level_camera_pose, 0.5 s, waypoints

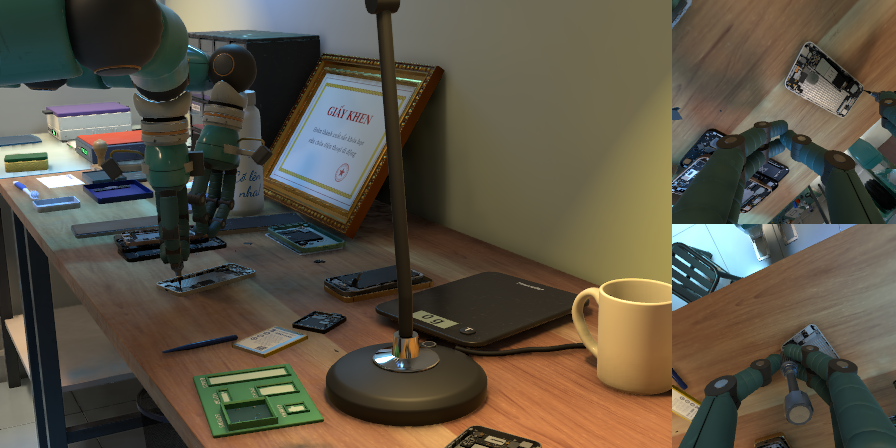R -220 331 1170, 1 100 0, -13 0 99, 3, tips 0 -10 144, 12 8 146, -12 12 145. L -202 334 1324, -20 95 -24, -33 -29 -90, 0, tips 0 4 145, 12 -4 146, -12 -5 146. Base. Camera 391, -1 25 97, 100 2 0
R445583543501600500487500599003t500500500i500500500m500500500 L449584581480595476467471410000t500500500i500500500m500500500 B500500500

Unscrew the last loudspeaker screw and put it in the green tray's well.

R445582542501600500487500599000t500516492i500493497m500480491 L450584581t500498499i500501499m500501500
